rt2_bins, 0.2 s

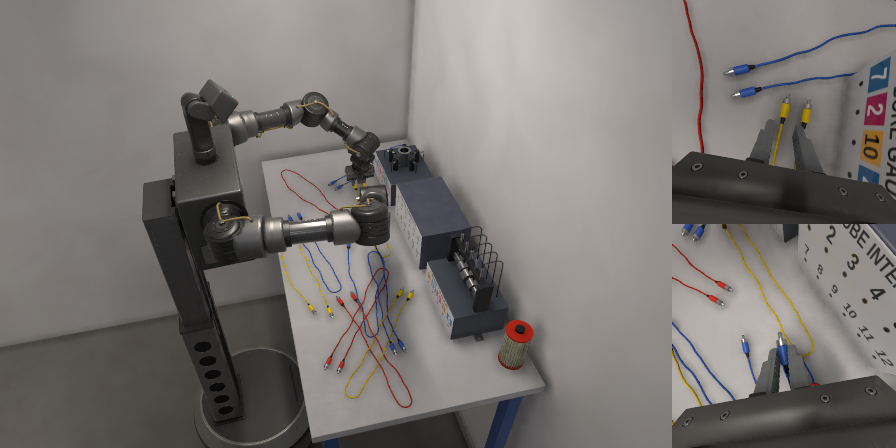R 559 5 125, 17 42 -89, 93 -36 0, 13. L 597 368 63, 2 45 -89, 100 -4 0, 26. Base. Camera 145 -1315 1413, 15 72 -67, 97 -24 -4

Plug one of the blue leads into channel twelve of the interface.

0 135 121 128 128 128 100 254 128 128 128 128 128 128 195 128 128 128
